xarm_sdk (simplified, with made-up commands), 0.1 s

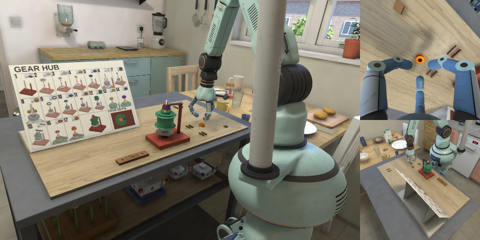R 329 -116 54, 1 -1 -100, 1 100 0, 36, tips 0 -26 133, 23 13 132, -22 13 133. Base. Camera -295 715 466, 62 -68 -39, -71 -70 8
arm.set_servo_cartesian([329.4, -115.8, 53.6, -179.7, 0.7, 179.4])
arm.set_gripper_position(214)
arm.move_thumb(0.0, -25.7, 132.7)
arm.move_index(22.6, 12.8, 132.4)
arm.move_middle(-22.4, 13.1, 132.9)
base.move(0.0, 0.0, 0.0)

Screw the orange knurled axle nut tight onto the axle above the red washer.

arm.set_servo_cartesian([329.3, -115.8, 31.5, -179.7, 0.7, 185.3])
arm.set_gripper_position(213)
arm.move_thumb(0.0, -25.0, 132.4)
arm.move_index(22.3, 12.6, 132.7)
arm.move_middle(-21.9, 12.6, 132.7)
base.move(0.2, 0.0, 0.0)
